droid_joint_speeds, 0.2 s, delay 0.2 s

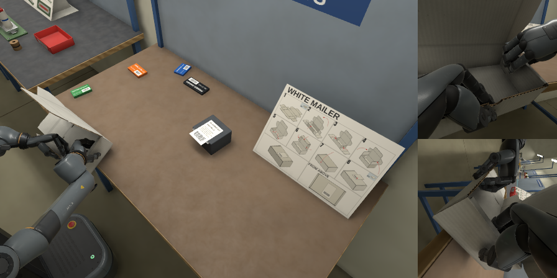R joints -9 53 -37 109 -95 21 65, 401 -102 919, 69 12 -71, -16 99 1, 7, tips 16 36 123, 25 59 125, 6 60 124, -14 59 120. L joints -38 20 -41 111 1 -2 36, 309 6 880, 20 -70 -69, -96 -1 -27, 0, tips 16 -35 123, 24 -48 124, 6 -51 124, -13 -51 118. Torso joints 817. Base. Camera 285 -877 1811, 42 46 -78, 74 -68 0

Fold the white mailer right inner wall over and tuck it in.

[0.09, -0.10, 0.02, -0.23, 0.48, 0.29, -0.36, 0.99, 0.000, 0.000, 0.000, 0.000, 0.000, 0.000, 0.000, 0.000, 0.000, 0.000, 0.000, 0.000, 0.15, 0.10, 0.00, 0.26, 0.16, -0.64, 0.26, 1.00, 0.000, 0.000, 0.000, 0.000, 0.000, 0.000, 0.000, 0.000, 0.000, 0.001, 0.008, -0.004, -0.003, 0.000, 0.000, 0.00]
